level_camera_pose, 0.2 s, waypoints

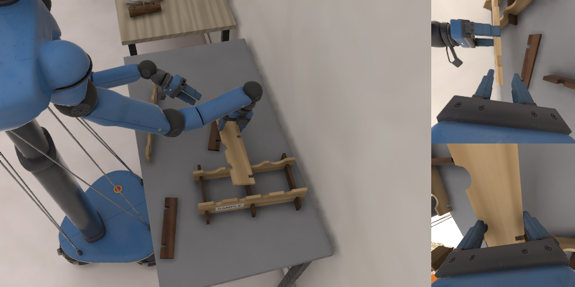R 83 1238 879, -31 95 -4, 93 31 20, 81. L -61 1191 988, 83 50 -23, -49 86 14, 40. Base. Camera 1383, 2 84 54, 100 -2 0
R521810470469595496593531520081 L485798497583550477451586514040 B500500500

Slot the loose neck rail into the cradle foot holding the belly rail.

R517809478460592497591540508066
